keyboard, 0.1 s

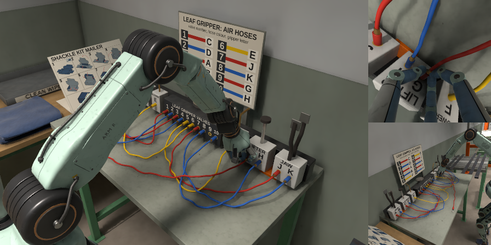R 218 699 840, 42 89 18, -72 21 66, 5, tips 0 -16 146, 5 5 143, -4 7 143. Base. Camera 752, 0 54 84, 100 0 0

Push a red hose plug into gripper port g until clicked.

> a5 s4 z26
